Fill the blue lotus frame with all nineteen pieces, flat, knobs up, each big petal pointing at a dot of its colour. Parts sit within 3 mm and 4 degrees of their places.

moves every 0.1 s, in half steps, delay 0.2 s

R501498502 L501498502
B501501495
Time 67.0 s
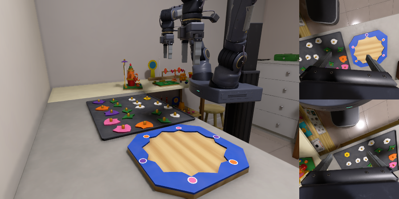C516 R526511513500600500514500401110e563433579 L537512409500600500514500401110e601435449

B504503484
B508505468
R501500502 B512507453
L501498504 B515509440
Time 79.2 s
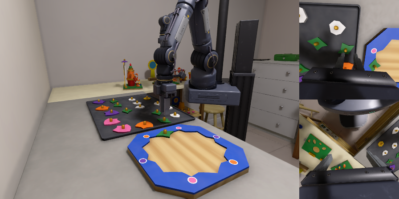C516 R527509574500600500470500404110e596430604 L515565421500600500543500410028e546439447

L503512508
hold
hold
hold
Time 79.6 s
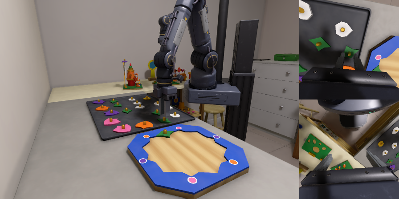C516 R527509574500600500470500404110e596430604 L515568423500600500548500412028e543440447

L502512499
L500524500
L500524500
L503518501
hold
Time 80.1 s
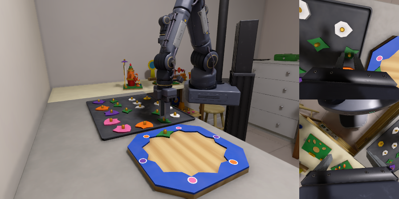C516 R527509574500600500470500404110e596430604 L515571423500600500548500412028e540443445

L503502501
hold
L502498499500500500472
hold
hold
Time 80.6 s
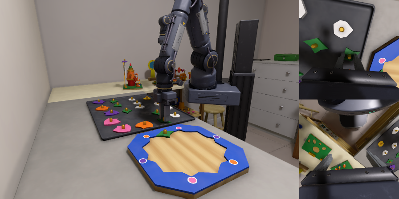C516 R527509574500600500470500404110e596430604 L515573423500600500548500412028e539443445

hold
hold
hold
hold
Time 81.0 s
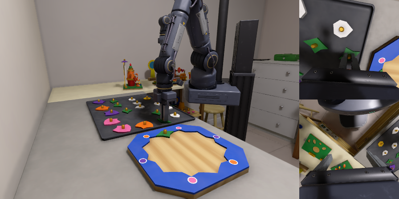C516 R527509574500600500470500404110e596430604 L515573423500600500548500412011e539443445

hold
L503480501
L502462499501498502500
L507454489501490502500
L510458473500480500500
L515468451500472500500
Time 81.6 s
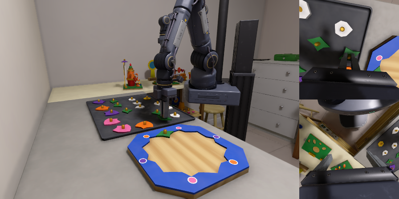C516 R527509574500600500470500404110e596430604 L515567422499600500551500414011e544440447

L522480434502468499500
L526488415500466500500
L528494402499466498500
L531496392499466498500
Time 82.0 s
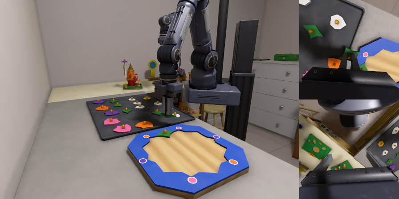C516 R527509574500600500470500404110e596430604 L519562408500600500569500427011e546440445

L533498392500466500500
L533500396498466501500
L533500396498466501500
L531498397498466501500
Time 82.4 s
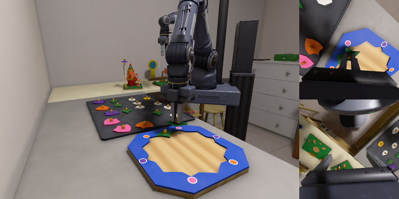C516 R527509574500600500470500404110e596430604 L525562385500600501585500447011e542447437

L533498392498464501500
L532498394500466500500
L531498399500466500500
L528500408498466501500
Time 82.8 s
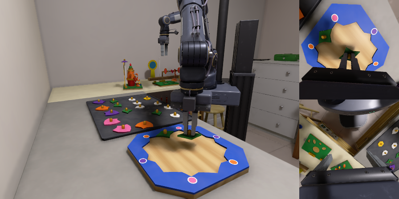C516 R527509574500600500470500404110e596430604 L531562363500600501595500470011e540458426

L524504420498466501500
L518510439498468501500
L514518455498472501500
L510520473498480501500
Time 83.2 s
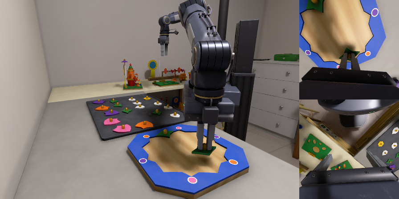C516 R527509574500600500470500404110e596430604 L536563347500600501600500492011e540468418

L506518485500488500500
L503510495500494500500
hold
hold
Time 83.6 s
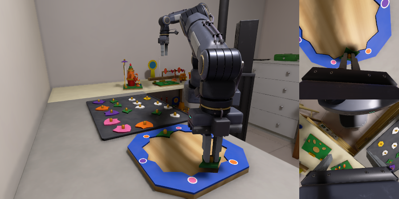C516 R527509574500600500470500404110e596430604 L537567341500600501600500505011e541476413

hold
hold
L501504502
L501508502
L501510502
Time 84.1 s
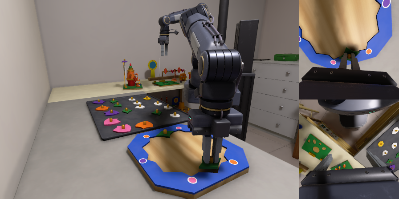C516 R527509574500600500470500404110e596430604 L537567341500600500600500505011e541477413

L501510502
L502508499
hold
L502500499
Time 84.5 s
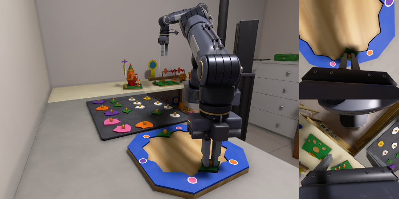C516 R527509574500600500470500404110e596430604 L537570341500600500600500505011e541478412

L502500499
hold
hold
L503498501500500500517
